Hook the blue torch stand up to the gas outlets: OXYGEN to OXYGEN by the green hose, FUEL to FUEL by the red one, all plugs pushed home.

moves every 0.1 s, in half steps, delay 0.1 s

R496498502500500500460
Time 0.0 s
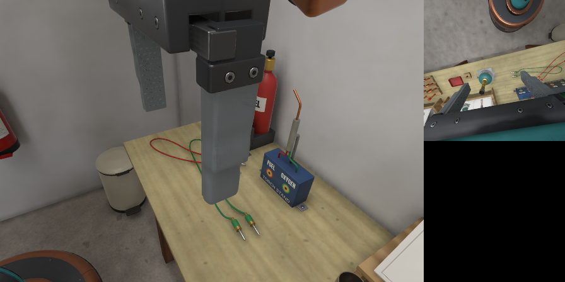C536 R493528288500600500451500587110

R497498508500500500460
R497502519500500500460
R501508541501502497460
R504516568502506495464
R506524593503510492500
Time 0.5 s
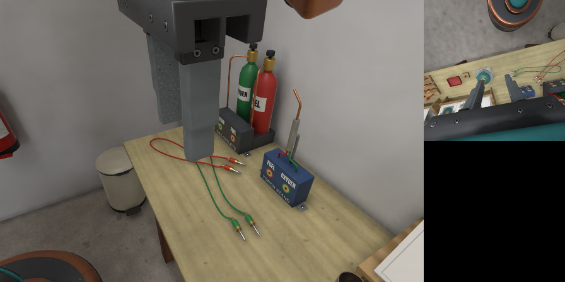C536 R493530295501600501453500588030

R507530611506516489500
R507534617508522483500
R506534619509526481500
R509536620508526479500
R511540620508526479500
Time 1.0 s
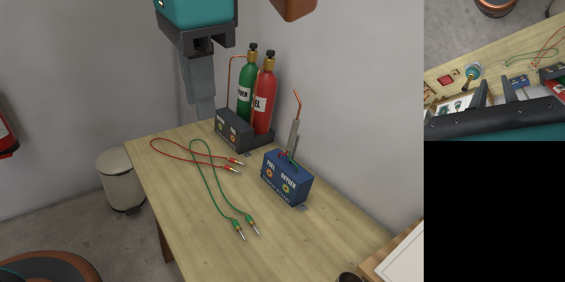C536 R496538319512599504467501594030

R512542617507526477500
R511544615506526478500
R511546615506526478500
R512548613506526478500
R513552610504526479500
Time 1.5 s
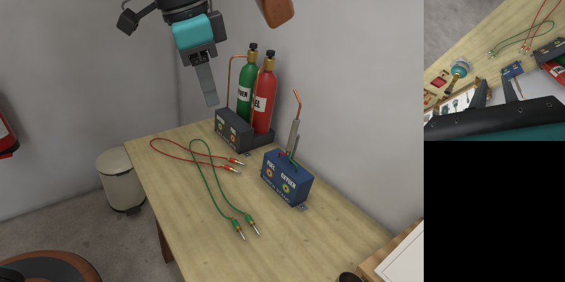C536 R500550349531595503490501599030

R512554608502524480500
R514558607502524480500
R513562605501524478500
R515566600499526478500
R514570597499526478500
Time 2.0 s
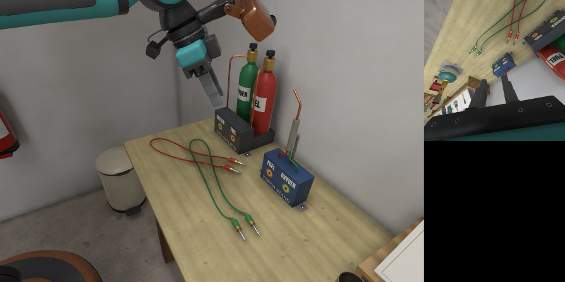C536 R503563372545589496508501600030

R515574589497524479500
R515578585497524479500
R517586580496524482500
R518590575496524482500
R518594566494524481500
